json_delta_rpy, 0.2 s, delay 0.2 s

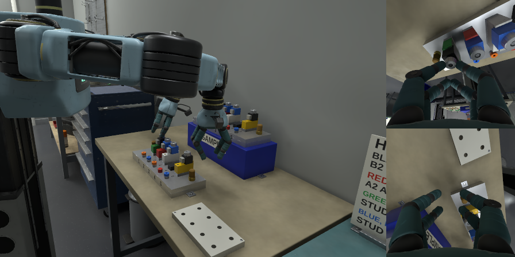R 467 -100 990, 0 0 -100, -100 4 0, 32, tips 19 -24 131, 19 24 131, -19 24 131, -19 -23 131. L 338 179 970, -37 4 -93, -12 -99 0, 16, tips 19 16 131, 19 -16 131, -19 -6 127, -19 7 127. Base. Camera 264 -788 1288, 20 93 -30, 98 -21 2

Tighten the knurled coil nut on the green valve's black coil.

{"left": {"position": {"x": 5.8, "y": 4.0, "z": 0.0}, "rotation": {"roll": -0.3, "pitch": -0.3, "yaw": -25.7}, "grip": 0.01}}
